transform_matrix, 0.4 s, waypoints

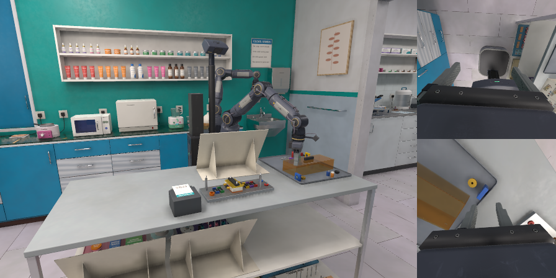R 245 -714 114, 0 0 -100, -67 -75 0, 39. L 420 151 385, 0 0 -100, 0 -100 0, 110. Base. Camera -527 -1747 537, 25 94 -23, 97 -26 -1
right matrix: 0.747 -0.665 0.001 0.245 -0.665 -0.747 -0.001 -0.714 0.002 0.000 -1.000 0.114; gripper: 0.039
left matrix: 1.000 0.000 -0.002 0.420 0.000 -1.000 0.001 0.151 -0.002 -0.001 -1.000 0.385; gripper: 0.110
base: 0.000 0.000 0.000

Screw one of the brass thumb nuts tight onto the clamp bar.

right matrix: 0.839 -0.544 0.005 0.299 -0.544 -0.839 0.005 -0.712 0.002 -0.007 -1.000 0.064
left matrix: 1.000 0.000 -0.001 0.419 0.000 -1.000 0.000 0.151 -0.001 0.000 -1.000 0.385
